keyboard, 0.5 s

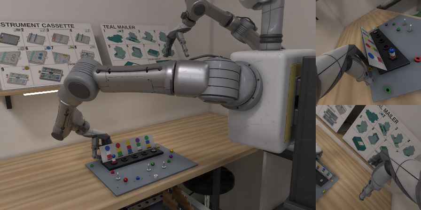R 83 45 1242, 0 100 0, -73 0 69, 104, tips 9 -10 133, 25 112 135, 7 113 135, -11 113 131. L -250 476 1054, 11 99 -9, -75 2 -67, 11, tips 17 -32 122, 18 -70 124, 7 -47 80, -11 -44 71. Base. Camera 497, -1 23 97, 100 2 0

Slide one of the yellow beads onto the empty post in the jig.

L> f9 x1
